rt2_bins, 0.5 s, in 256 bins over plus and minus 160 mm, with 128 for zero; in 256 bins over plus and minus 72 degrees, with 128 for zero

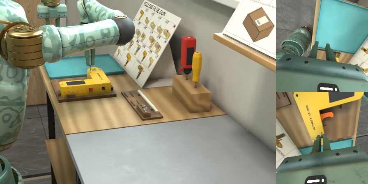R 489 47 93, 0 0 -100, -95 32 0, 8. L 443 259 160, 0 0 -100, 94 -33 0, 25. Base. Camera -347 -1388 616, 56 75 -36, 81 -59 2

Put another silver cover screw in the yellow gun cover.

0 129 128 123 128 128 128 238 128 128 128 128 128 128 198 128 128 128
